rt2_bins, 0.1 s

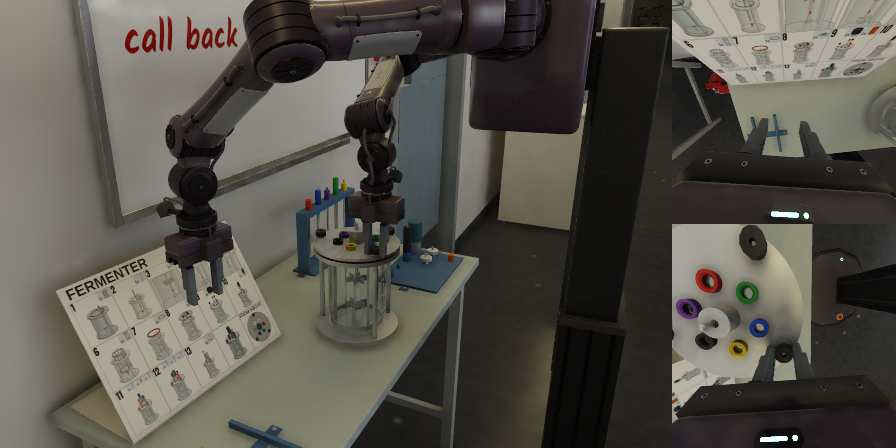R 325 33 235, 0 0 -100, -100 6 0, 24. L 537 349 239, 0 0 -100, -29 -96 0, 44. Base. Camera -51 1050 691, 39 -85 -34, -91 -41 -2

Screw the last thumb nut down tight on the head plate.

0 128 128 128 128 128 92 255 128 128 128 128 128 128 152 128 128 128
